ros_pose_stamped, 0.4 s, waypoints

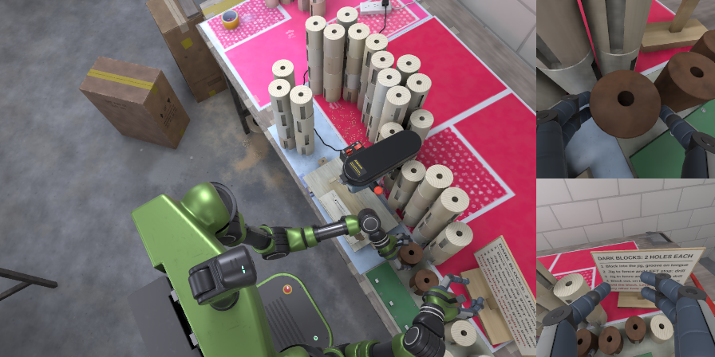R 584 -271 1144, 89 -16 -43, -18 -98 0, 39, tips 0 -28 146, 12 28 147, -12 28 147. L 605 -73 814, 57 -41 -71, -58 -82 0, 85, tips 0 51 146, 12 -51 147, -12 -51 147. Base. Camera 153 -191 2319, 10 41 -91, 86 -49 -13
right_pose: {position: {x: 0.5840, y: -0.2706, z: 1.1436}, orientation: {x: 0.842, y: -0.075, z: 0.531, w: 0.046}}
right_gripper: {position: 0.0391}
right_thumb: {thumb_x: 0.0000, thumb_y: -0.0285, thumb_z: 0.1455}
right_index: {index_x: 0.0115, index_y: 0.0277, index_z: 0.1469}
right_middle: {middle_x: -0.0115, middle_y: 0.0277, middle_z: 0.1469}
left_pose: {position: {x: 0.6054, y: -0.0730, z: 0.8142}, orientation: {x: 0.881, y: -0.281, z: 0.362, w: 0.117}}
left_gripper: {position: 0.0850}
left_thumb: {thumb_x: 0.0000, thumb_y: 0.0514, thumb_z: 0.1456}
left_index: {index_x: 0.0115, index_y: -0.0506, index_z: 0.1466}
left_middle: {middle_x: -0.0115, middle_y: -0.0506, middle_z: 0.1466}
base: {forward: 0.0000, left: 0.0000, turn_left: 0.000}

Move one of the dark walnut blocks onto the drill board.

right_pose: {position: {x: 0.5837, y: -0.2700, z: 1.1438}, orientation: {x: 0.842, y: -0.075, z: 0.532, w: 0.047}}
right_gripper: {position: 0.0388}
right_thumb: {thumb_x: 0.0000, thumb_y: -0.0287, thumb_z: 0.1456}
right_index: {index_x: 0.0115, index_y: 0.0276, index_z: 0.1471}
right_middle: {middle_x: -0.0115, middle_y: 0.0276, middle_z: 0.1471}
left_pose: {position: {x: 0.6107, y: -0.0760, z: 0.8082}, orientation: {x: 0.881, y: -0.281, z: 0.362, w: 0.117}}
left_gripper: {position: 0.0638}
left_thumb: {thumb_x: 0.0000, thumb_y: 0.0440, thumb_z: 0.1456}
left_index: {index_x: 0.0115, index_y: -0.0476, index_z: 0.1466}
left_middle: {middle_x: -0.0115, middle_y: -0.0475, middle_z: 0.1466}
base: {forward: -0.0005, left: 0.0001, turn_left: -0.001}
